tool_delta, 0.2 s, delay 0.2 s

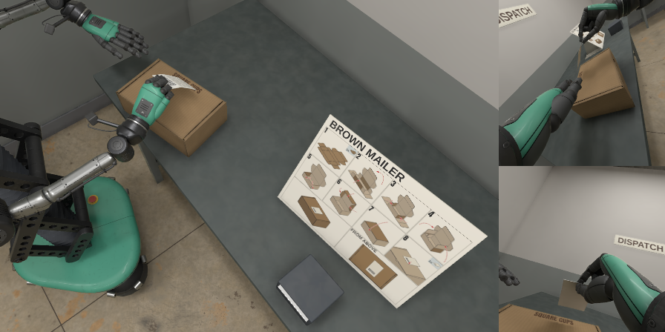R -222 762 681, 26 41 87, 41 -86 29, 0, tips 15 44 123, 16 54 124, 6 45 63, -10 43 56, -22 41 51. L -395 851 864, 23 97 -8, -92 24 31, 30, tips 55 -104 74, 27 -143 97, 4 -154 102, -18 -145 97, -40 -123 85. Base. Camera 1794, 2 87 49, 100 -2 0

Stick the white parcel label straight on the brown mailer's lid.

R505489516498505501500t503516494i504482492m500500500r500500500l501499501 L506495506501501503501t500500500i500500500m500500500r500501500 B500500500
